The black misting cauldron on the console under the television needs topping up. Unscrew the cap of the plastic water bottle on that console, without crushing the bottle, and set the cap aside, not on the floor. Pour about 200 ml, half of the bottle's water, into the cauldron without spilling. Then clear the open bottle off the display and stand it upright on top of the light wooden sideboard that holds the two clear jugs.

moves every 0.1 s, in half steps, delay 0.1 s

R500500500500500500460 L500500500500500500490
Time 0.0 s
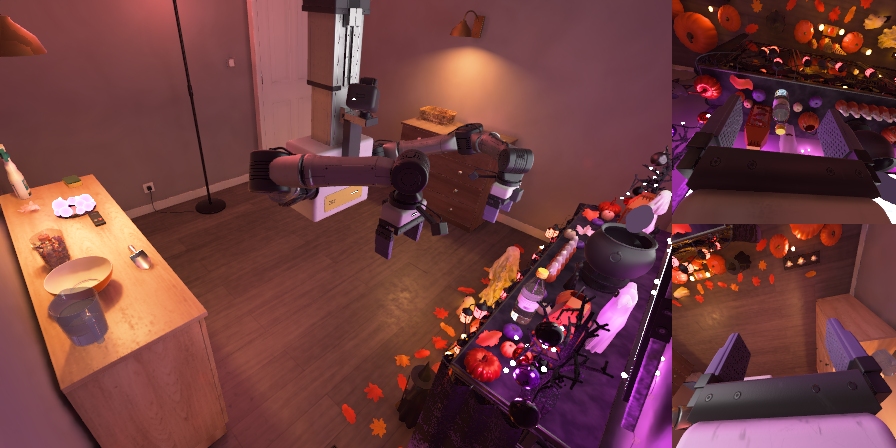C533 R540615407500600500428500431094e465586434 L634637483500600500572500569094e631603564

R506502504500500500460 L497504499500508496500
R513504510500500500460 L495512498499520487500
R522508515 L489520496500532480500
R528512519500500500460 L487526495501542473500
R532512523500500500461 L483528492503550471500
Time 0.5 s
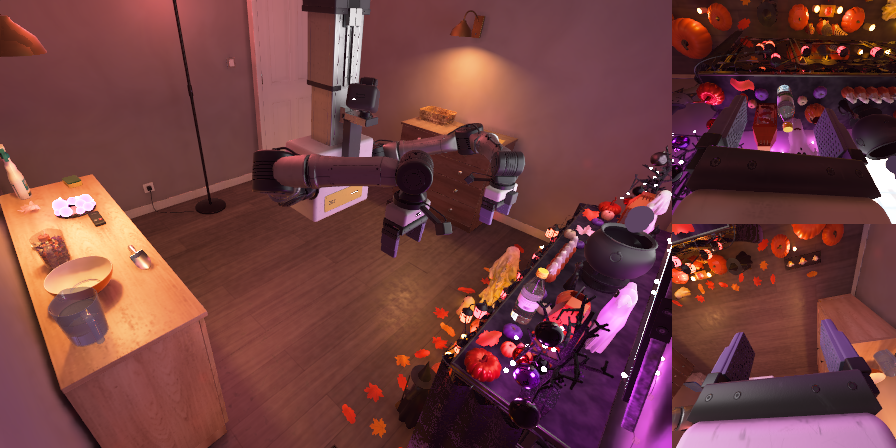C533 R544616409500600500428500431078e467586434 L633640483511599499583491555084e631603564

R534512524 L483526492504552470500e497494499
R534512522 L485526491504552470500e497494499
R534512522 L485526491504552470500e497496499
R532512523 L484526494507550471500
R534514522 L483524492509550470500
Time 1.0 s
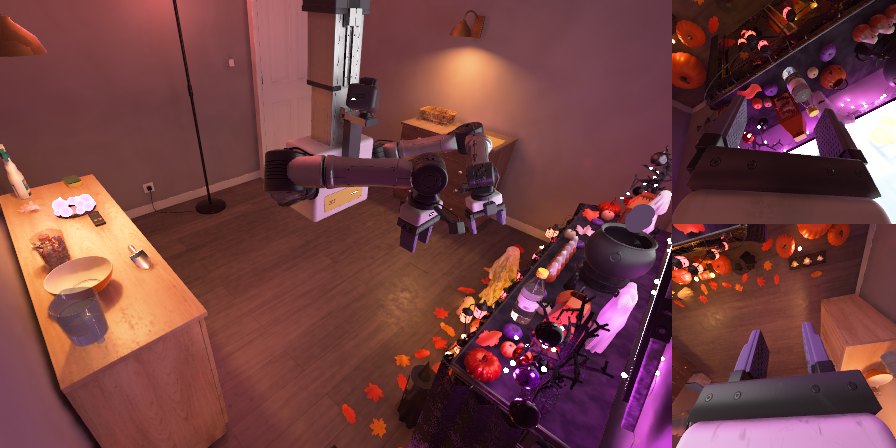C533 R553620415500600500428500431044e474586435 L628648480537592491593463509084e631603564

R534514522 L484526489509550470500
R534512522e527494508 L485526491509550470500
R534512522 L483524492509550470500
R534512522 L483524492509550470500
R532512523 L483524490510550467500e497496497
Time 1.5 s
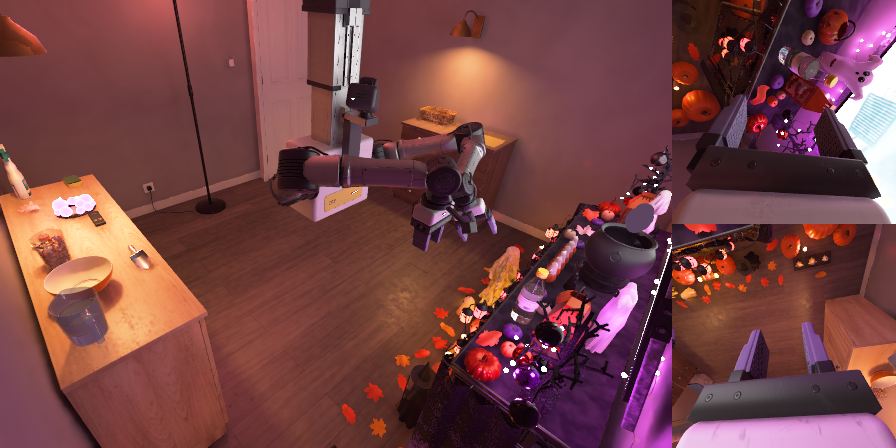C533 R561623421500600500428500431044e482586437 L624654478554581478575442468084e630603563

R532512523 L483524490510548467500e495494493
R534512522 L483524490509548466500e495496493
R534512522 L483524490511546465500
R534514524 L480522489510546463500
R534512522 L480522489508546464500
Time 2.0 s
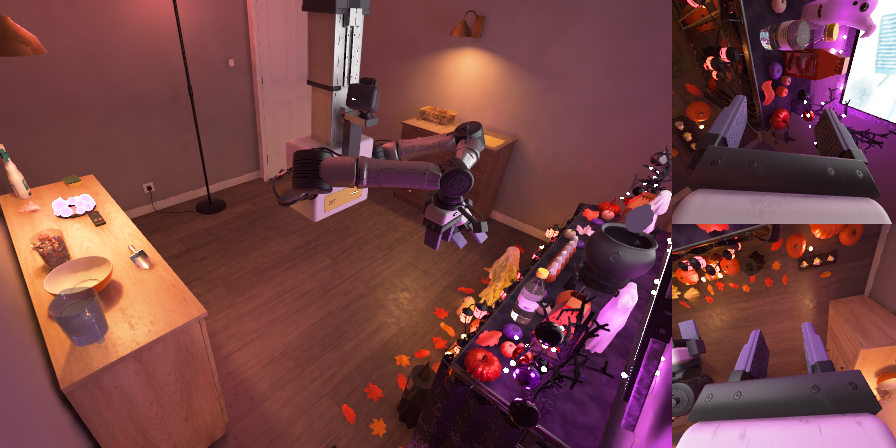C533 R571627428500600500428500431044e490586439 L619661475563564455525429434084e629602561

R534512522 L481522491509544461500
R534512524e530498513 L480522489509542459500
R532514523 L478524490507542460500
R531512521 L478524490506542458500e503522488
R534512522 L478524490507540456500e519550498
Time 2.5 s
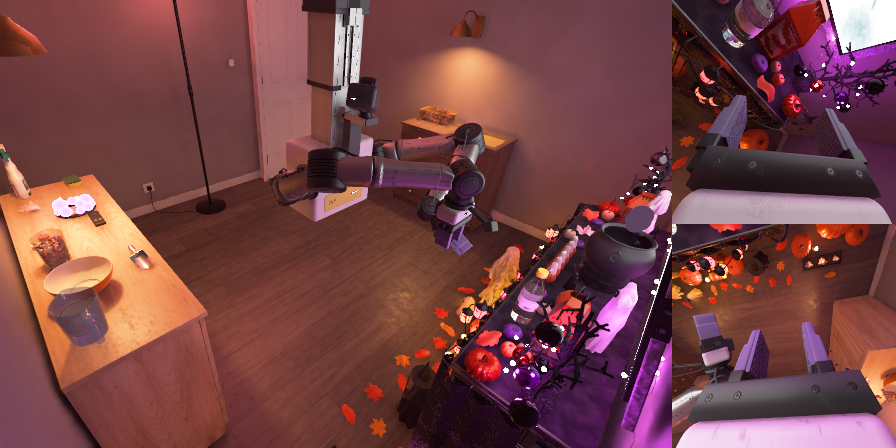C533 R581630434500600500428500431044e498587441 L613667472560544433469436430084e628603558

R534512524 L478524490504538455500e519558498
R534512524 L479524492502536454500e517562499
R534512522 L476522491501534452500e522572506
R534514522 L476522491500532450500e521574508
R532514523 L477524492497530449500e513568505
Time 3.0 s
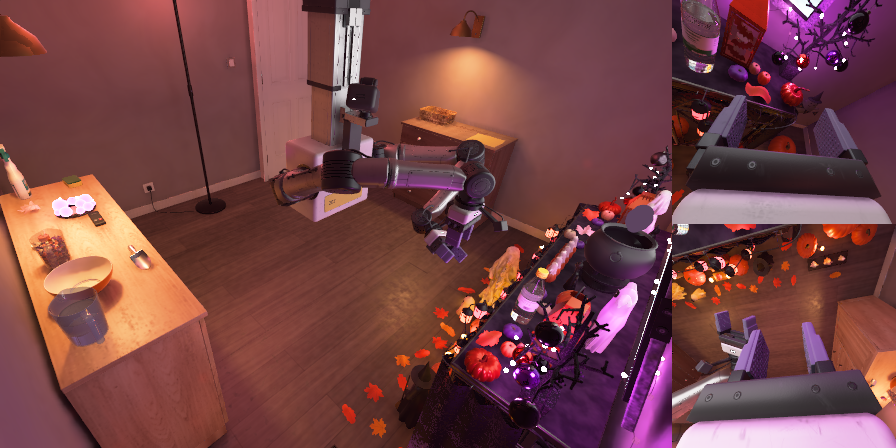C533 R589633440500600500428500431044e508589445 L608673470550524417427459445084e633618557

R530512520 L479524492496526451500e512564508
R525510517 L480520494497522458500e508558508
R522506515 L485514496496516467500e504540505
R516506511 L489510496496512476500e506536508
R509502507 L495506498496508486500e505524511
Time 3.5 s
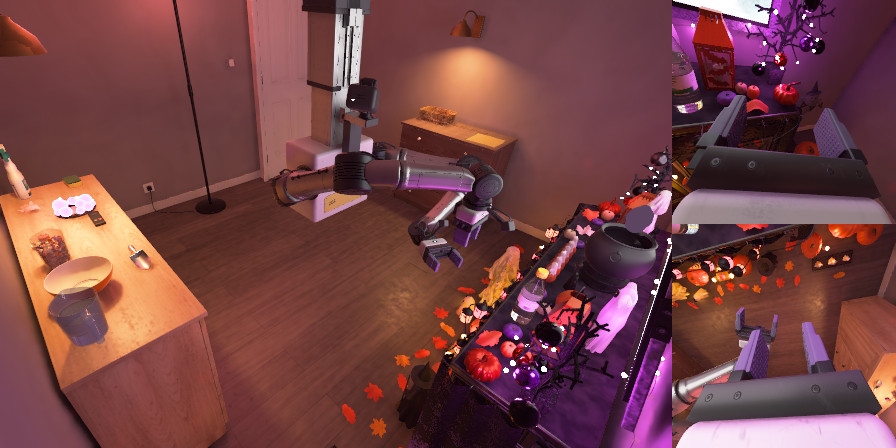C533 R597636445500600500428500431044e515592449 L602679468536504407407494464084e636634559

L497504499
L498500501499500498500
hold
hold
B504500504
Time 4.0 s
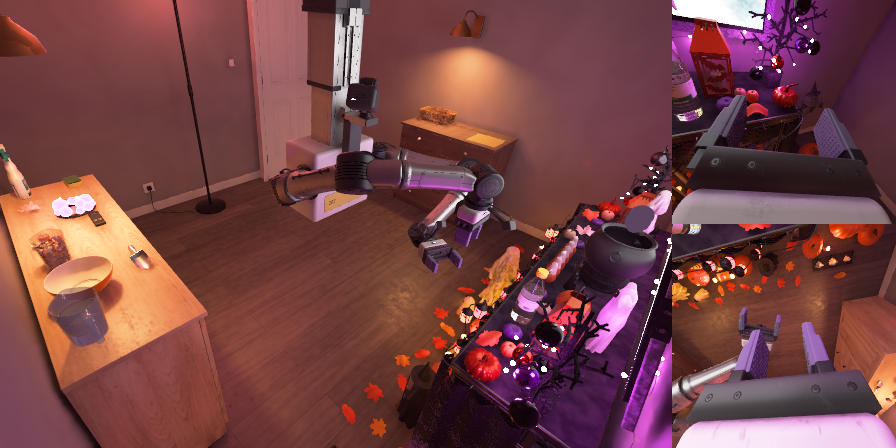C533 R598637446500600500428500431044e516592450 L602679468533500406406500467084e636637560

B515500515
B530500530
B543500543
B553498551
R502500499 B557495556
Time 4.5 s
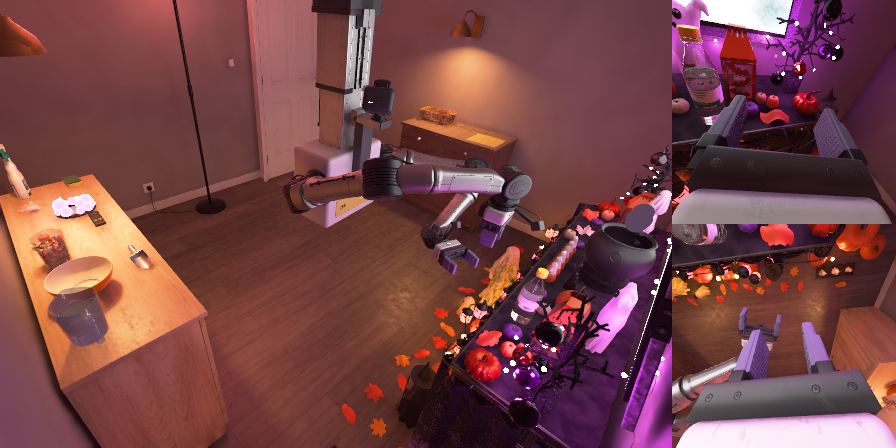C533 R619637446500600500435500424044e533592443 L621679468543500410410500457084e644637563

B557494556
B552492552
B543491544
B531493533
B518495519
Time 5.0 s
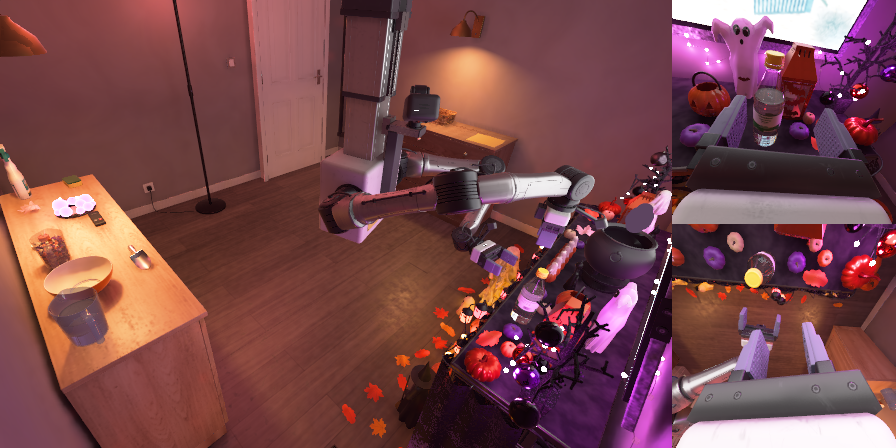C533 R657637449500600500451500413044e575592429 L654679470559500419419500441084e660637569

hold
hold
hold
L500500500
hold
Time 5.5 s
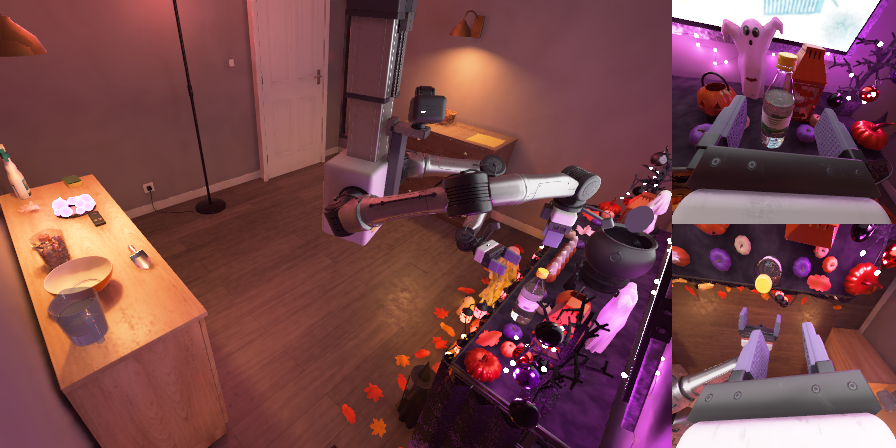C533 R660637450500600500453500412044e581592428 L657680471561500420420500439084e662637570

hold
hold
hold
hold
R503504501500522500500 L506514493
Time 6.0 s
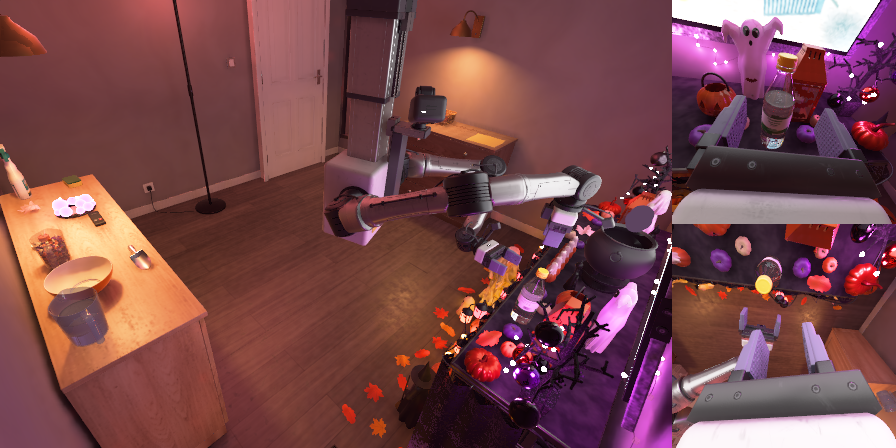C533 R660637449500600500453500412044e581592428 L657679471561500421421500439084e662637570

R508508503500548500500 L512532486
R513512505500572500500 L517548479
R514514507500592500500e510494524 L524558474
R514516507500600500500e510490528 L527560471
R516516506499602498500 L529554466
